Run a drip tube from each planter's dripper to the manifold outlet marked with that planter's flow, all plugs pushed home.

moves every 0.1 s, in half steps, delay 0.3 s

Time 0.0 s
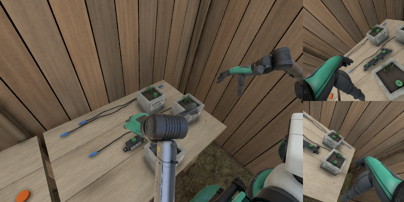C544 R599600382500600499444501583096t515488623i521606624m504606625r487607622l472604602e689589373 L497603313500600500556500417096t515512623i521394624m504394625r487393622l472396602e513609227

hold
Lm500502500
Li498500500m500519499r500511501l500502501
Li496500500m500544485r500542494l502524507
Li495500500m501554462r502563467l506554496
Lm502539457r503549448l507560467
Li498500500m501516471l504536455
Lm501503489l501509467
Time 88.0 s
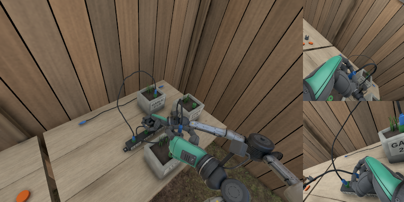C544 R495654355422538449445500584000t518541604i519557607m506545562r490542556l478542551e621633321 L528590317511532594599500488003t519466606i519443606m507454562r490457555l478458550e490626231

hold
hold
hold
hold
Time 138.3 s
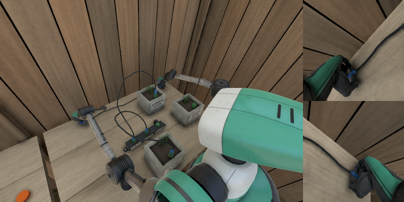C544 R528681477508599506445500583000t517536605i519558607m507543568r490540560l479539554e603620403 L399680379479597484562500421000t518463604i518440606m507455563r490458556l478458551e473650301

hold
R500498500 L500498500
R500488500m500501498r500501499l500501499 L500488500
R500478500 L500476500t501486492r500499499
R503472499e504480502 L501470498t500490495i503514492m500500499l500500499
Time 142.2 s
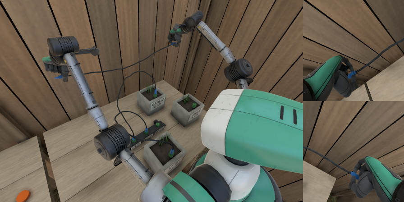C544 R542585463501599517445487582001t517536605i519557607m507545563r490543556l478542550e615583391 L415586366472596494562514422002t517465605i519441607m507455562r490457555l478458551e477604304

B446475499
B443473500
B441472500
B440472500
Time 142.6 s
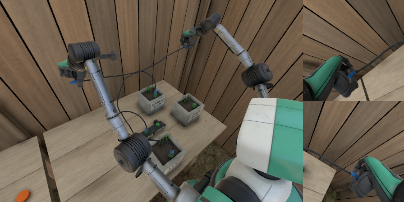C544 R564585453501599517445486583001t517536605i519557607m507545563r490543556l478542550e636583381 L437585356471596494561514422002t517465605i519441607m507455562r490457555l478458551e498604294

B440472499
B442473499
Rt503518491i504480485 B445474500
B450476500
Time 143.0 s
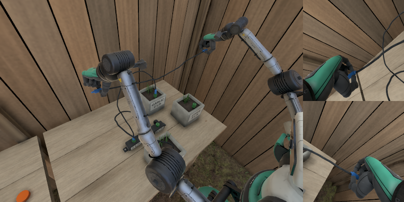C544 R587585441500599517445486582001t517536605i519557607m507545563r490543556l478542550e662583368 L460585345471596495561514422002t517465605i519441607m507455562r490457555l478458551e523604281

B455479500
B462482500
B469485500
B477489499
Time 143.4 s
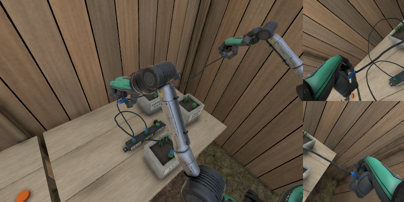C544 R613585428500599517445486583001t518535605i519557607m507545563r490543556l478542550e684583357 L486584332471596495561514422002t517465605i519441607m507455562r490457555l478458551e545604270

R496502503 B486494499
hold
hold
hold
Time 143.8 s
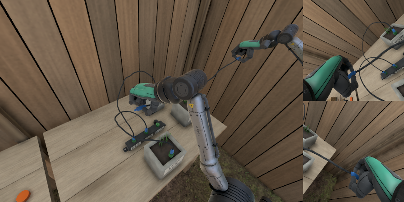C544 R624585423500599517445486583001t518535605i519557607m507545563r490543556l478542550e695583352 L497584327471596495561514422002t517465605i519441607m507455562r490457555l478458551e556604265

hold
hold
hold
hold
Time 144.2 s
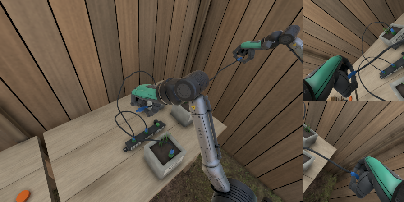C544 R622585424501599517445486583001t518535605i519557607m507545563r490543556l478542550e695583352 L495586328472596494561514422002t517465605i519441607m507455562r490457555l478458551e556604265

hold
hold
hold
hold
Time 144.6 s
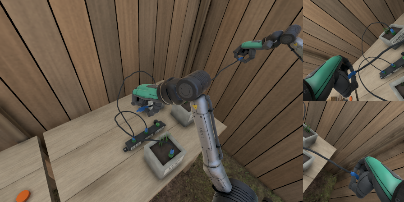C544 R623585423500599517445486583001t518535605i519557607m507545563r490543556l478542550e695583351 L496585327471596495561514422002t517465605i519441607m507455562r490457555l478458551e556604265

hold
R494500494498502504500 L501500507505496498500
R487502491495502509500 L498502517513490498500
R482504488494504515500 L497504526519486499500
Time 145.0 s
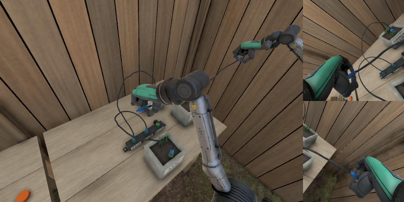C544 R623585423501599517445486583001t518535605i519557607m507545563r490543556l478542550e695583352 L496585327471596495561514422002t517465605i519441607m507455562r490457555l478458551e556604265

R477504483493504521500 L498504533525482500500
R474504481490504522500 L499506538529480498500
R472506480489506524500 L501506539529478498500t501494498i501509494m500500501
R470506479489506524500 L499508538529478498500
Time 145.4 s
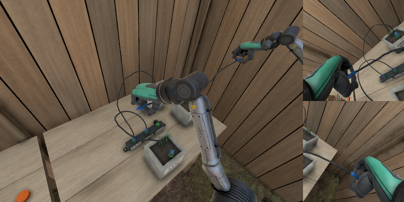C544 R620586421493599514449485584001t518535605i519557607m507545563r490543556l478542550e696585352 L495586332473596503567521429002t517465605i519441607m507455562r490457555l478458551e557607267

R473506478489506524500 L500510537530478499500
R473510478489506524500 L501512535530478499500e503532506
R473512478490506522500 L504516534529478498500e499532497
R471512477490506522500 L505520532529478498500e497534496
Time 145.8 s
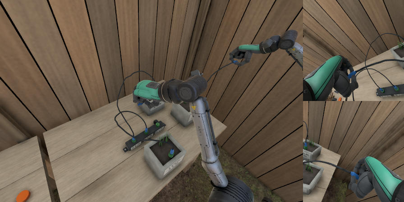C544 R612587416474596506456483588001t518535605i519557607m507545563r490543556l478542550e699587354 L495587342473594522579535450002t517465606i518441606m507455563r490457555l478458551e559612270

R471516477489506524500 L509524530530480499500e496538495
R471520477489504524500 L510532528530480499500e497542494
R473518478491504525500 L512532527530478499500e498540492
R474520477491506525500 L514536524530478496500e498540492
